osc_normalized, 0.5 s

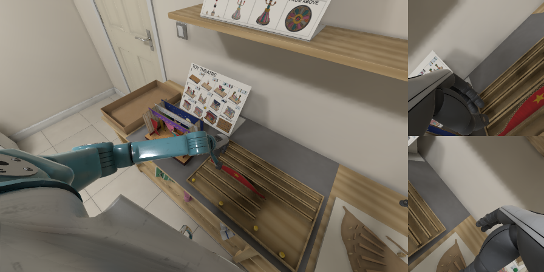R 395 -339 1074, 0 0 -100, 100 0 0, 96, tips 15 -12 123, 21 106 124, 4 106 125. L 489 165 906, 13 -1 -99, -97 19 -12, 13, tips 15 -33 124, 21 -60 125, 4 -61 125. Base. Head 28 49. Camera 102 37 1481, 58 31 -76, 47 -88 0

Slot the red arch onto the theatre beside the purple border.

[0.000, 0.000, 0.000, 0.000, 0.000, 0.000, -1.00, 0.000, 0.000, 0.000, 0.000, 0.000, 0.000, 0.000, 0.000, 0.000, -0.073, -0.527, -0.233, -0.026, -0.019, -0.011, 0.73, 0.000, 0.000, 0.000, 0.000, 0.000, 0.000, 0.000, 0.000, 0.000, 0.000, 0.000, 0.000, 0.000, 0.000]
